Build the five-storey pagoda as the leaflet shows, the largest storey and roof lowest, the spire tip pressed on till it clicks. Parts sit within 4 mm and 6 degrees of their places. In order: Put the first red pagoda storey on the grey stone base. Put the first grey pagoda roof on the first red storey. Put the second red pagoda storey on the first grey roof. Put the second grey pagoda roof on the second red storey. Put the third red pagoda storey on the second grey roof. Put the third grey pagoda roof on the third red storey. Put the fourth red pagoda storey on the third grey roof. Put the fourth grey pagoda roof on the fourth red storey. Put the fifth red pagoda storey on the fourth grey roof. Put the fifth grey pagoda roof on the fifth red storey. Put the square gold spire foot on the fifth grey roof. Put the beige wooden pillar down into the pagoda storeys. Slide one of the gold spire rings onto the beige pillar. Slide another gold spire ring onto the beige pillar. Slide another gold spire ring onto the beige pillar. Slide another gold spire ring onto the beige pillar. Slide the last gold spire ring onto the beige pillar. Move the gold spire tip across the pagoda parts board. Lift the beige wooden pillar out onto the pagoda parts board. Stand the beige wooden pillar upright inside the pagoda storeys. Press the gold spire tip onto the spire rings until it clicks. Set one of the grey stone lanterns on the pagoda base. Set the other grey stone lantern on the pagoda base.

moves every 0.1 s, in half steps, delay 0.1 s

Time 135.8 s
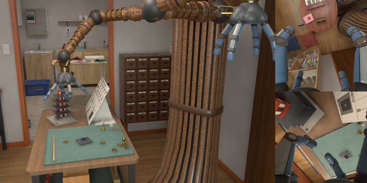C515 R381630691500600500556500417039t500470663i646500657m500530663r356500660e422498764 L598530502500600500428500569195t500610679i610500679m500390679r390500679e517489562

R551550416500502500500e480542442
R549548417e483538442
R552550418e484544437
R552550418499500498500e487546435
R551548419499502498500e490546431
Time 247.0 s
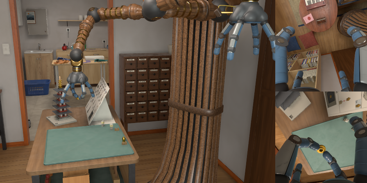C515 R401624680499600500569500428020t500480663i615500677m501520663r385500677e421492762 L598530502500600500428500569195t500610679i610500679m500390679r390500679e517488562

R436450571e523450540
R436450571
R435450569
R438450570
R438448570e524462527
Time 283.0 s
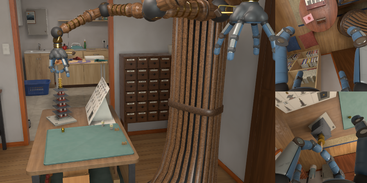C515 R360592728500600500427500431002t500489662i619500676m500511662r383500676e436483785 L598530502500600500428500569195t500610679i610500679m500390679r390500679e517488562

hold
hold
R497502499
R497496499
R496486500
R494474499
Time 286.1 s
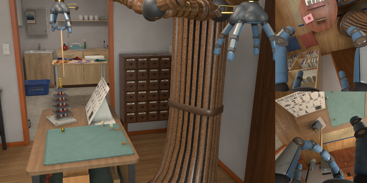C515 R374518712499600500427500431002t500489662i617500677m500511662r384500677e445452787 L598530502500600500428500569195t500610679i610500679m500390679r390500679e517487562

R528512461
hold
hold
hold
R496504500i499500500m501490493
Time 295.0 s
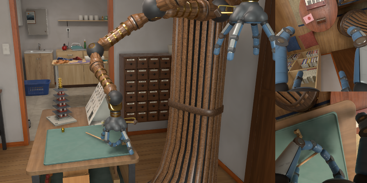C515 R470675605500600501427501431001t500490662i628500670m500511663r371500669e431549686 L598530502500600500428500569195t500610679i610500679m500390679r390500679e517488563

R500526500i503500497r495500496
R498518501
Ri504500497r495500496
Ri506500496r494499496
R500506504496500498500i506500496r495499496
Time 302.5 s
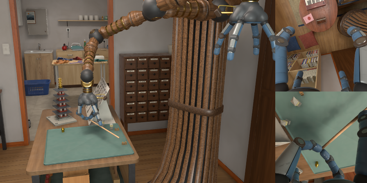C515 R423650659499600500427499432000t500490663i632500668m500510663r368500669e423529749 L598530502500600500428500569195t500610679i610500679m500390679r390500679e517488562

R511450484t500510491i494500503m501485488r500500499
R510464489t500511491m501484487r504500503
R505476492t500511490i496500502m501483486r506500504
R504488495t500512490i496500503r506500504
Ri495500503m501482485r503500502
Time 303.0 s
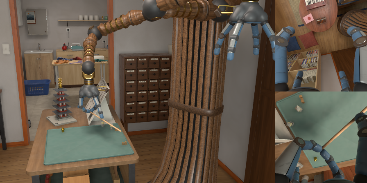C515 R425641656500600500427500432000t500490663i627500671m500510663r372500671e422525749 L598530502500600500428500569195t500610679i610500679m500390679r390500679e517488563

Rt500513489i494500503m501481484r503500501
hold
Rt500514488i496500502m501480483r503500501
R495496503501500502500i496500502m501479482r506500503
R491486508504498502500t500515487i495500502r507500503
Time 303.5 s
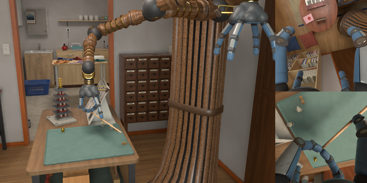C515 R426640655500600500427500432000t500490663i622500674m499510664r376500673e422525749 L598530502500600500428500569195t500610679i610500679m500390679r390500679e517488563

R487470513506496506500
R479452520509492511500i496500502r504500502e482452490
R472436527514490515500e476434489
R469422534518488517500e476424489
R466414536519488519500e479422489
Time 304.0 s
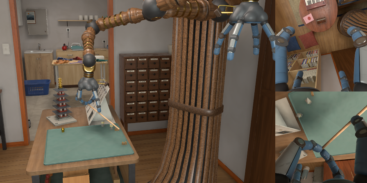C515 R420627661489599508431499427000t500490663i618500676m499510664r384500677e418514749 L598530502500600500428500569195t500610679i610500679m500390679r390500679e517487563

R464412537517488520500e482414490
R463414539517488520500
R463412539519486519500
R463412539518486522500
R463414539517488523500e498416489
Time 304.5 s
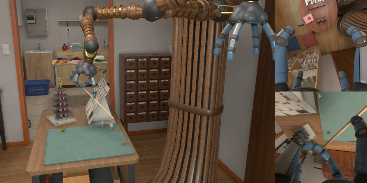C515 R410602672469593521442499419000t500490663i618500676m499510664r384500677e415492748 L598530502500600500428500569195t500610679i610500679m500390679r390500679e517488563

R463414539517488523500
R463414539517488523500
R465414538514488522500
R463414539514488522500e517418504
R464414541515488524500e519416500
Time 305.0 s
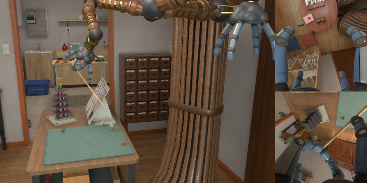C515 R400577683447580527452498412000t500490663i618500676m499510664r384500677e417469751 L598530502500600500428500569195t500610679i610500679m500390679r390500679e517488563

R463414539513486525500e524440520
R463414539511486526500e529464539
R463416542510488524500e533474548
R463416542510488524500e536476553
R462416541510488527500e538480557
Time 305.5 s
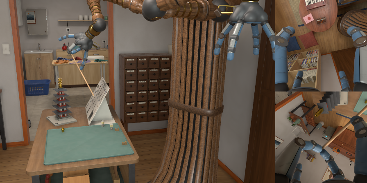C515 R390551694427563527464499407000t500490663i618500676m499510664r384500677e426453760 L598530502500600500428500569195t500610679i610500679m500390679r390500679e517488562

R462416541508488528500e543480558
R460416542508486528500e551484562
R456422546508486528500e557490573
R450432555505486527500e568502578
R442444562505486527500e573514582
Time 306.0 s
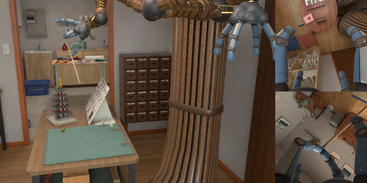C515 R380527705411540521476499403000t500490663i617500676m499510664r384500677e440448779 L598530502500600500428500569195t500610679i610500679m500390679r390500679e517487562

R437462568504488526500
R438478567505490523500t500514487i498500501m501478480
R443490559503490519500
R451500550502490515500e540512534
R461510539502492511500e526504519
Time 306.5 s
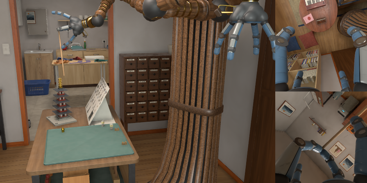C515 R364518722403521514486500401000t500490663i617500677m499510664r384500677e458450796 L598530502500600500428500569195t500610679i610500679m500390679r390500679e517487562

R470516528501496509500e511504510
R482518516e501510506
R490516506e498510504
Re498504501
R496506500
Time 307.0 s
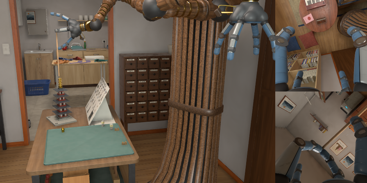C515 R360520727402516511489500401000t500490663i616500677m499510664r384500677e460452800 L598530502500600500428500569195t500610679i610500679m500390679r390500679e517487562

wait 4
R493504500
hold
hold
hold
R497506502
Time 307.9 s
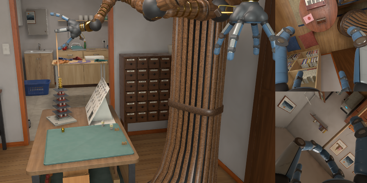C515 R359520727402516511489500401000t500490663i616500677m499510664r384500677e460452799 L598530502500600500428500569195t500610679i610500679m500390679r390500679e517488562

R498508501503500501500
R498508501503502501500
R497506502502502499500
hold
hold
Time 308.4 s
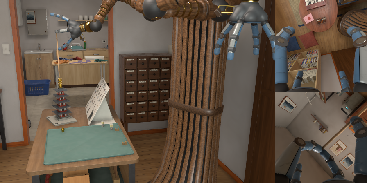C515 R360521728402515512488502401000t500490663i616500677m499510664r384500677e460453799 L598530502500600500428500569195t500610679i610500679m500390679r390500679e517488562

hold
R498510501
R501516502
R500520500
R497522499e492510498
R496524500e491510496
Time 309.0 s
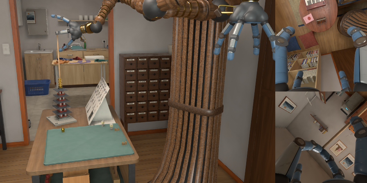C515 R361524728402515512488502401000t500490663i616500677m499510664r384500677e459455800 L598530502500600500428500569195t500610679i610500679m500390679r390500679e517488562

R496522500t500513488m501477479
R496520500
R496516500
R497510499
R497506499
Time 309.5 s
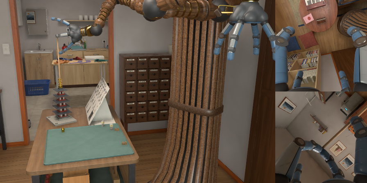C515 R360528728402515512488502401000t500490663i616500677m499510664r384500677e457458800 L598530502500600500428500569195t500610679i610500679m500390679r390500679e517488562

hold
hold
R494518499t500512489m501479481
R494536499t500510491m501482484
R496556500t500509493m501484487e482544497
R494574501t500508494m501485488e476554496
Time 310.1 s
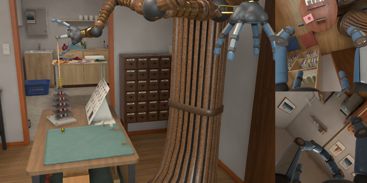C515 R360532728402516512488502401000t500490663i616500677m499510664r384500677e456462800 L598530502500600500428500569195t500610679i610500679m500390679r390500679e517488562

R493584500t500507494m501486489e475568494
R494588499501502497500t500506495m501487490e478572495
R494580499m501488490e482564495
R494566499e484544493
R497550499499500494500m502489491
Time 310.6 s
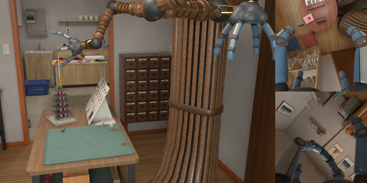C515 R360553728402516513487502401000t500490663i616500677m499510664r384500677e450480799 L598530502500600500428500569195t500610679i610500679m500390679r390500679e517488562

R497538499499500487500t500505496
R497530499498500478500
R496522500496500472500
R497520502496500467500m501490492
R497520502497500464500
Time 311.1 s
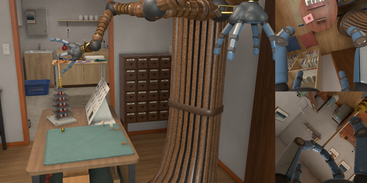C515 R360563728405530513487502401001t500490664i616500677m500510664r384500677e449479798 L598530502500600500428500569195t500610679i610500679m500390679r390500679e517488562

R496522500497500464500e496428486
R494520499497498464500e494430480
R496520500497500464500e496434479
R497520499496500467500e494440475
R496516498496500472500
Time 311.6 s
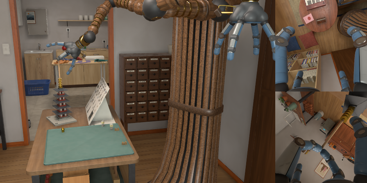C515 R360569728420559511488502401001t500490664i616500677m500510664r384500677e448463794 L598530502500600500428500569195t500610679i610500679m500390679r390500679e517488562

R494514501497500476500
R496522500497500481500
R496530500499500487500
R497550499t500506495m499491493
R497568502501500497500
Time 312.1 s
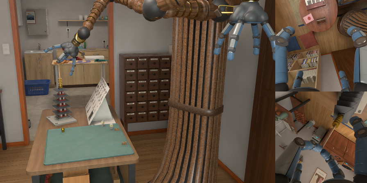C515 R360576728433574509488502401001t500490664i616500677m500510664r384500677e445459789 L598530502500600500428500569195t500610679i610500679m500390679r390500679e517488562

R496574500e481558500
R497574499e483558499
R497566499e486554500
R498554501
R497542499
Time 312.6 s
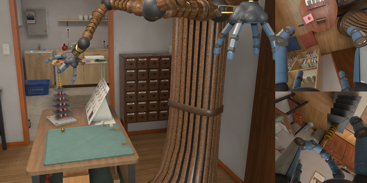C515 R360593728433574510488502401001t500490664i616500677m500510664r384500677e441472789 L598530502500600500428500569195t500610679i610500679m500390679r390500679e517487562

R497536499
R497526499
R497520499
R497512499
hold
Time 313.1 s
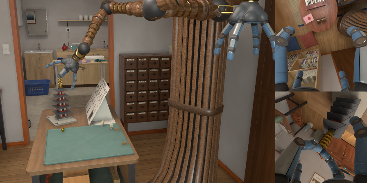C515 R360601728433574510488503401001t500490663i616500677m500510664r384500677e440479790 L598530502500600500428500569195t500610679i610500679m500390679r390500679e517487562

hold
hold
Rm500491494
Rt500503498m500496497
Rt500499500m501500500
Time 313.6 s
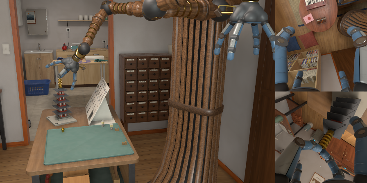C515 R360601728433574510488503401001t500490663i616500677m500510663r384500677e440480790 L598530502500600500428500569195t500610679i610500679m500390679r390500679e517487562

Rm500501500
Rt500498500m500502500
Rt500497500m500503500
Rt500495501m500505501
Rt500490501i514500493m501511501r486500493
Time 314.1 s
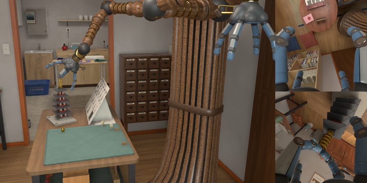C515 R360601728433574510488503401003t500488662i616500677m499511663r384500677e440480790 L598530502500600500428500569195t500610679i610500679m500390679r390500679e517487562

Rt500490501i520500489m501509500r483500491
Rt500491501i523500486m501505500r480500487
Rt500499500i515500489m500501500r485500489
R500498500t500503500i510500492m500499500r487500490
R506492499i506500495
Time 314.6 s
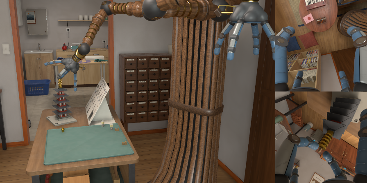C515 R360602728433574510488502401024t500477663i639500663m500520663r363500665e440480790 L598530502500600500428500569195t500610679i610500679m500390679r390500679e517487562

R515484498
R522476498t500501500i502500498r498500498
R522474498
R519478497
R512486497i503500497
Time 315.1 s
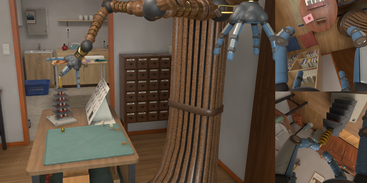C515 R366596727433574510488502401019t500481663i644500659m500519663r355500658e443475792 L598530502500600500428500569195t500610679i610500679m500390679r390500679e517487562

R506492499
R502496499
hold
hold
hold
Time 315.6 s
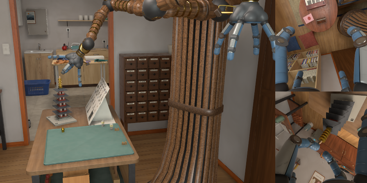C515 R368593727433574510488502401019t500481663i644500660m500519663r354500657e444473792 L598530502500600500428500569195t500610679i610500679m500390679r390500679e517487562

Rt500495504i501500499m500505504r502500502
Rt500475514i492500506m500526515r511500509
Rt500445520i479500514m500554520r524500516
Rt500434514i472500515m500574512r530500518
Rt500446502i480500509m500564500r525500512
Rt500463494i489500503r514500506
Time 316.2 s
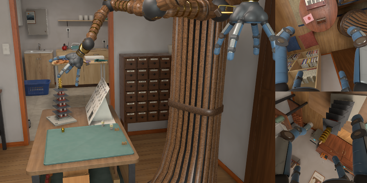C515 R368593727433574510488502401148t500416685i617500678m500584684r381500675e444473792 L598530502500600500428500569195t500610679i610500679m500390679r390500679e517487562

Rt500481495i496500500
hold
hold
Rt500501500i499500500m500499500r501500500
R497500495499500498500t500510500i494500500m500494500r507500500e495484492
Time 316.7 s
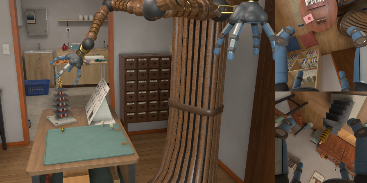C515 R368593727433574510488502401195t500390679i609500679m500609679r390500679e444473792 L598530502500600500428500569195t500610679i610500679m500390679r390500679e517487562

R499498487499500494500t500513500i488500500m500488500r512500500e490482485
R502516473500500488500t500511500i488500500m500489500r512500500e479494478
R501538457498500485500t500507500i488500500m500489500r512500500e463510464
R502560442497500481500t500505500i488500500m500489500r512500500
R504572431497500473500t500504500i488500500m500489500r512500500
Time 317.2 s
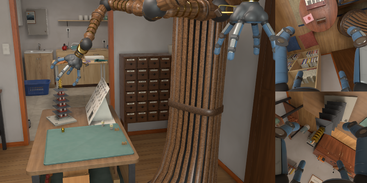C515 R369598719440580508489502401168t500406679i593500679m500593679r407500679e439472787 L598530502500600500428500569195t500610679i610500679m500390679r390500679e517487562

R506576427496500472500t500506500i488500500m500489500r512500500
R506574427497500473500t500507500i488500500m500489500r512500500e455554443
R508576426496500472500t500508500i488500500m500489500r512500500e463572452
R507578425496500472500t500509500i488500500m500489500r512500500e462564443
R505576426495500473500t500509500i488500500m500488500r512500500e469572444
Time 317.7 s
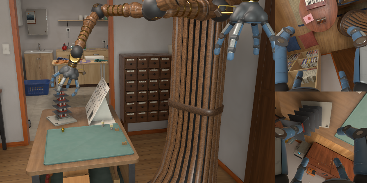C515 R373618699463593506489502401140t500416679i574500679m500576679r426500679e426486772 L598530502500600500428500569195t500610679i610500679m500390679r390500679e517487562

R505576426495500473500t500509500i488500500m500488500r512500500e479582452
R504574427496500474500t500509500i488500500m500488500r512500500e479576440
R508582429497500473500t500510500i488500500m500488500r512500500
R505578433497500476500t500511500i488500500m500488500r512500500
R506580442496500479500t500512500i488500500m500487500r512500500
